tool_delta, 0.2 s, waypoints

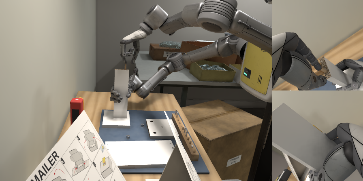R -37 435 1089, 27 4 -96, -96 1 -27, 22, tips 15 28 131, 25 71 132, 7 60 133, -11 68 128. L -17 274 1123, 0 100 -5, 99 0 11, 5, tips 16 -35 135, 17 -67 136, 7 -47 80, -11 -43 71. Base. Camera 590, 2 35 94, 100 -6 0

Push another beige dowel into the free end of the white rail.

R498500499500500500485t493538485i499486497m499494497r500495499 L501501508500501500499t500500500i500500500m500500500r500500500 B500500500
